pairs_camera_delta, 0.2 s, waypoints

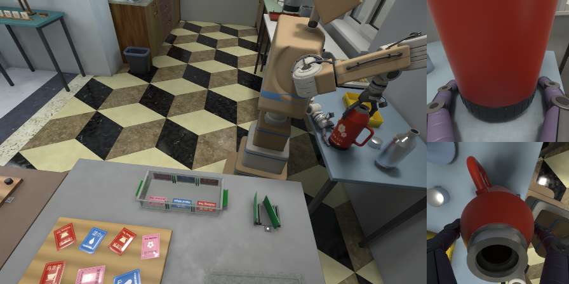R 670 -116 1008, -6 70 71, -100 0 -9, 99, tips 0 -59 146, 0 57 147. L 659 -3 1134, 33 80 -50, -93 21 -29, 124, tips 0 71 146, 0 -70 147. Base. Camera 1552, 6 -71 -71

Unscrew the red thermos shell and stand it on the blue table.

R: position x=+0 y=-2 z=+1 rotation rx=-1.8 ry=+21.5 rz=+21.6 grip=-15 thumb thumb_x=+0 thumb_y=+41 thumb_z=-3 index index_x=+0 index_y=-60 index_z=-15 | L: position x=+0 y=+0 z=+0 grip=+1 thumb thumb_x=+0 thumb_y=+1 thumb_z=+0 index index_x=+0 index_y=+0 index_z=+0 | base forward=+0 left=+0 turn_left=+0.0
